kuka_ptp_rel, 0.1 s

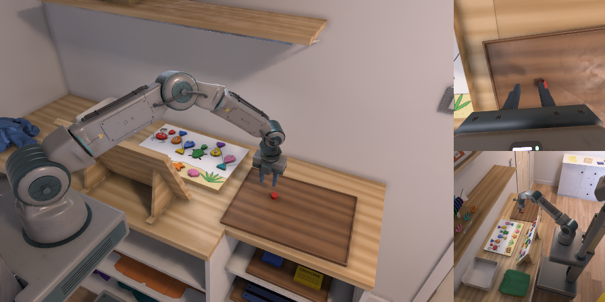R joints 26 67 -20 65 31 47 -55, 615 -384 65, 12 0 -99, 3 -100 1, 37. Torso joints 612. Base. Camera -266 -630 861, 73 34 -59, 44 -90 2

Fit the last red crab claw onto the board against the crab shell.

PTP_REL {A1 1.36, A2 1.01, A3 0.61, A4 -1.79, A5 -0.46, A6 0.81, A7 -2.23}
